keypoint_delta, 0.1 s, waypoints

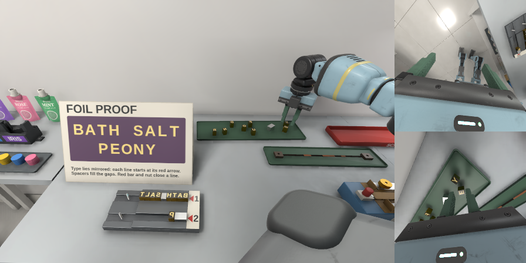R 354 399 584, -2 100 0, 79 2 -61, 26. L -317 147 -35, 0 100 -1, 76 0 65, 110. Base. Head -40 38. Camera 1253, 0 61 79, 100 0 0

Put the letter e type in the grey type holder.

R500515500500500500501500500 L501500499499500502499501502 B501500500 E501500
